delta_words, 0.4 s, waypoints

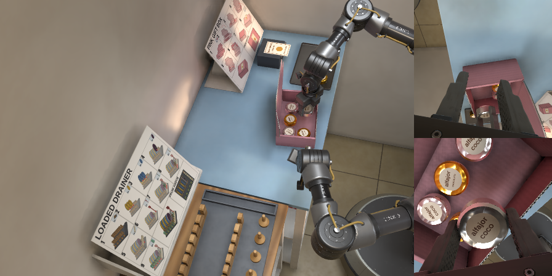R 231 1433 1065, -3 100 4, 80 0 60, 55. L 172 1364 778, 1 86 50, -86 -24 44, 36. Base. Camera 2382, -11 83 55, 99 13 0

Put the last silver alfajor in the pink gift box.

R down 25 cw 1 close 5 L left 1 down 1 tipaway 0 B500500500
